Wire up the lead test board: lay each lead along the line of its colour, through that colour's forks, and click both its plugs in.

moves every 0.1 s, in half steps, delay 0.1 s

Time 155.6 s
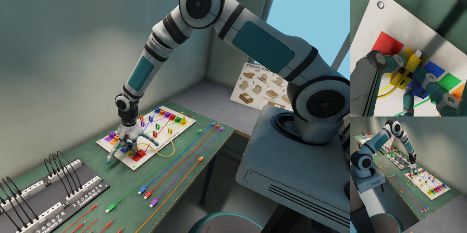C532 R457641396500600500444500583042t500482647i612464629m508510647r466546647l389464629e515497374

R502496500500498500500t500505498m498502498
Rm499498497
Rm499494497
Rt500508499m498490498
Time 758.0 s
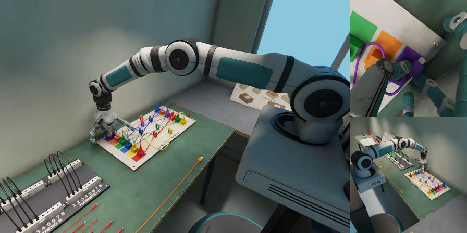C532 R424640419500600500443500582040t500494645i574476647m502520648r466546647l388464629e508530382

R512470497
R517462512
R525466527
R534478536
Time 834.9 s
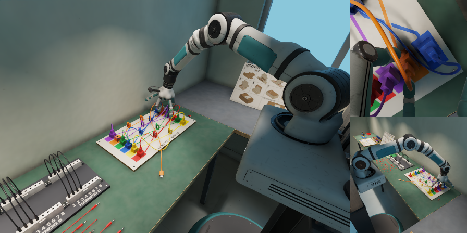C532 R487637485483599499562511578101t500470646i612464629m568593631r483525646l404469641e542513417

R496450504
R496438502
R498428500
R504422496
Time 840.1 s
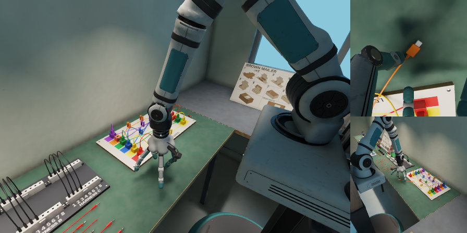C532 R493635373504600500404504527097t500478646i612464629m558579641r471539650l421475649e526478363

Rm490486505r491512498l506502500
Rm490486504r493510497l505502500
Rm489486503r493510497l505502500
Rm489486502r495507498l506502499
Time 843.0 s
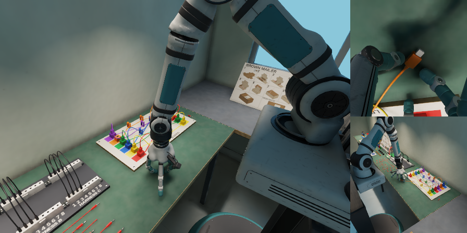C532 R493644372503600505404502527066t500478646i612464629m514520647r456561647l446482647e520484362

R504506498500500504500
R504506500500500504500
R502504500
R502502500
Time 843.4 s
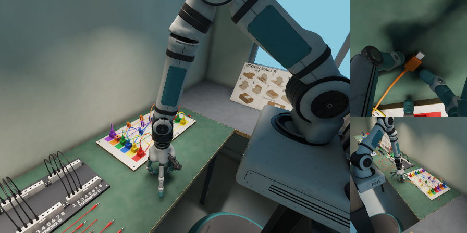C532 R493645372501600505404500527066t500478646i612464629m514520647r456561647l446482647e520485362

hold
hold
Rt500506500m497495500
hold
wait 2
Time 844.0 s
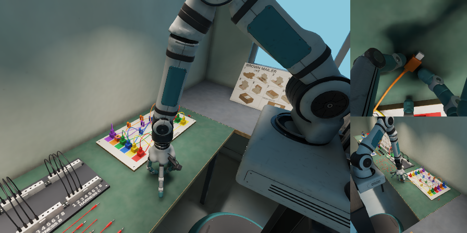C532 R493646372501600505404499527060t500482647i612464629m512517647r456561647l446482647e520485362

Rm499498500
Rm499498500
Rm499498500
Rm498498500
Rm498497500
hold
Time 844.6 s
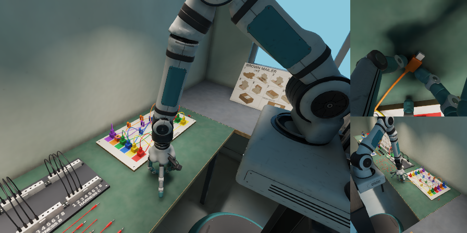C532 R493646372501600505404499527056t500484646i612464629m510513647r456561647l446482647e520485362

hold
Rt500501500
Rt500502500m497496499
hold
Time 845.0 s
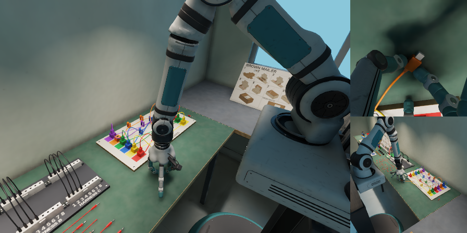C532 R493646372501600505404499527055t500483647i612464629m509512647r456561647l446482647e520485362

Rm496496499
Rt500503499m496496499
Rt500503498m495495498
Rt500504497m495495497
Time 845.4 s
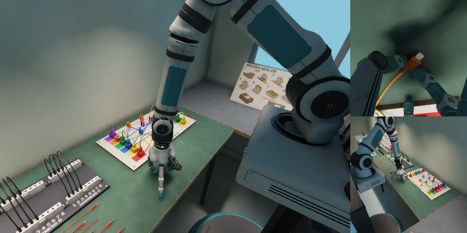C532 R493645372501600505404499527054t500483648i612464629m508511648r456561647l446482647e520485362

Rt500504496m495494496
Rm497495496
Rt500505497m500495497
Rt500505499m502495498
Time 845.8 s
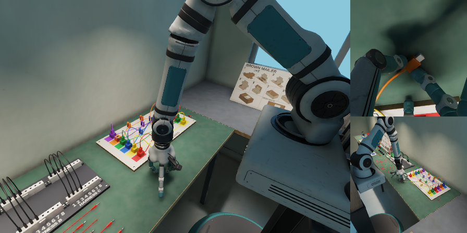C532 R493646372501600505404499527053t500483646i612464629m506511647r456561647l446482647e520485362

Rt500505500m503494497
Rt500507499m504494497
Rt500506500m503493497
hold
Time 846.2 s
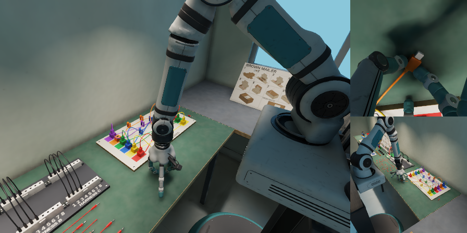C532 R493646372501600505404500527054t500485647i612464629m510511647r456561647l446482647e520485362

hold
hold
R500498500
R500496500
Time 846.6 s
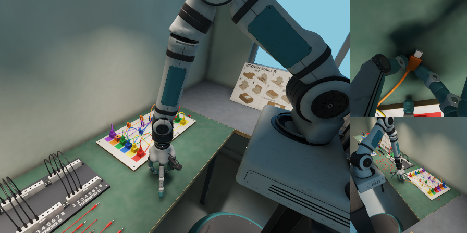C532 R493645372501600505404500527055t500485648i612464629m512510647r456561647l446482647e520485362

R502492500
R504488500
R504482500
R502476502
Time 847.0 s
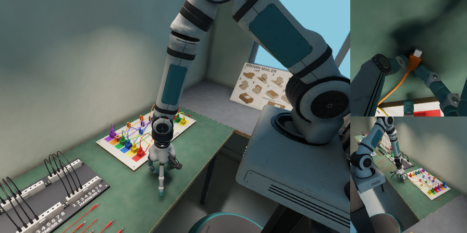C532 R493644372501600505404500527055t500485649i612464629m513510647r456561647l446482647e521484362

R502468502
R502464500
R502462500
R502464500
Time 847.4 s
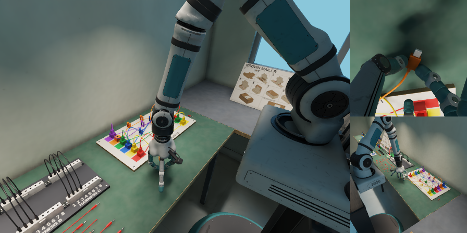C532 R493637372501600505404499527055t500485649i612464629m513510647r456561647l446482647e525479361

R504478500
R502492500498500500500
hold
hold
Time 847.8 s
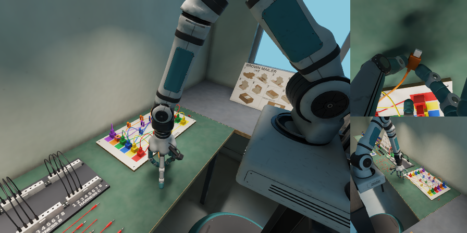C532 R493633372501600504404500527055t500485649i612464629m513510647r456561647l446482647e528475361

R501474508492506499500
R498450516484514498500
R494432521478518498500
R490422521474520497500
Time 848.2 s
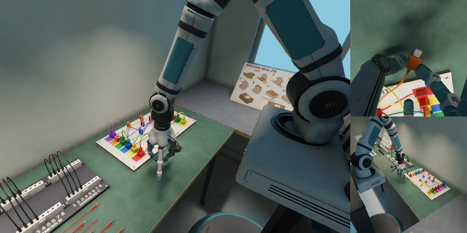C532 R492626374502600497406503533055t500485649i612464629m513510647r456561647l446482647e532472363

R484416522472522499500
R481416524472522499500
R475416524472520499500
R469416523474518499500
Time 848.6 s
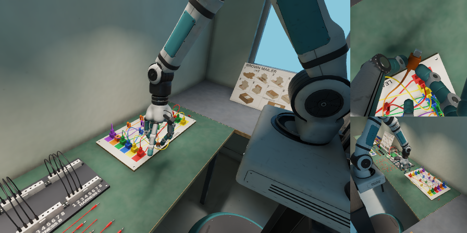C532 R488608378501597476412512547055t500485649i612464629m513510647r456561647l446482647e542466367

R461420524476518500500
R455424525478518500500
R447432527482520500500
R441438528486522501500
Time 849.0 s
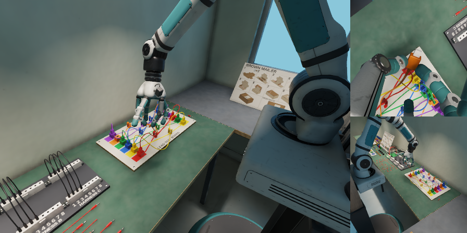C532 R478591383496591459420521556055t500485649i612464629m513510647r456561647l446482647e546465370

R435446529488522501500
R430454531490522503500
R426464533494524503500
R424472534496524502500
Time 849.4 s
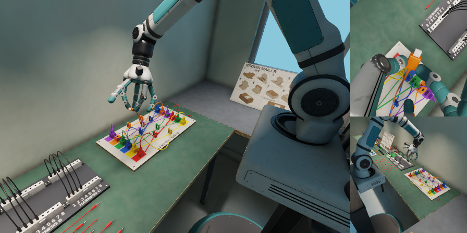C532 R463580389488588453430526567055t500485649i612464629m513510647r456561647l446482647e543468373

R422482536498524502500
R420492538498526502500
R419500540500526502500
R421506540500524502500
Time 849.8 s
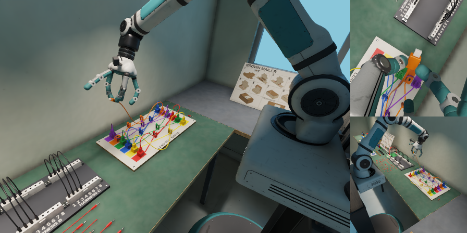C532 R444577398479587455444527578055t500485649i612464629m513510647r456561647l446482647e536475378

R425512540500522502500
R429516541502520502500
R442516534502516502500
R459512524500512502500
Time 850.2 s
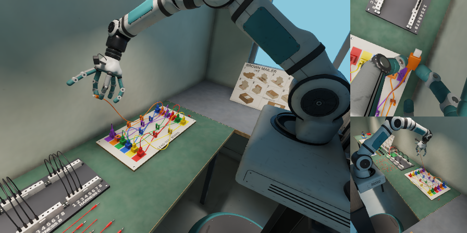C532 R427580406472587459457527586055t500485649i612464629m513510647r456561647l446482647e527486383

R481506512500508502500
R496500504
hold
hold
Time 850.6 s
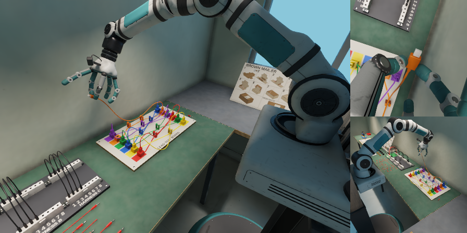C532 R423581409470586460460527588055t500485649i612464629m513510647r456561647l446482647e524491384

hold
hold
hold
hold
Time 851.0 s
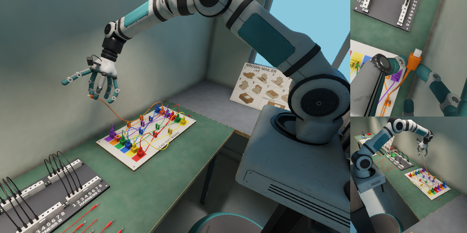C532 R423581409470586460460527588055t500485649i612464629m513510647r456561647l446482647e524491384

hold
hold
hold
hold
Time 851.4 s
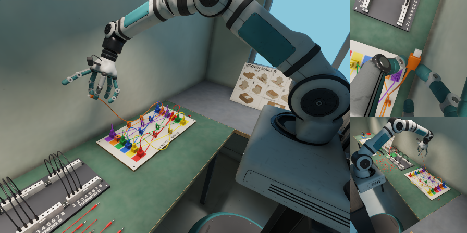C532 R423581409470586460460527588055t500485649i612464629m513510647r456561647l446482647e524491384

hold
hold
hold
R497498506502498500500
R491500511
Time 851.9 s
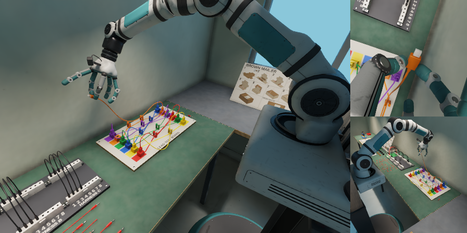C532 R423581409470586460460527588055t500485649i612464629m513510647r456561647l446482647e524491384

R484502514
R482504514500500502500
R487504513
R491502511
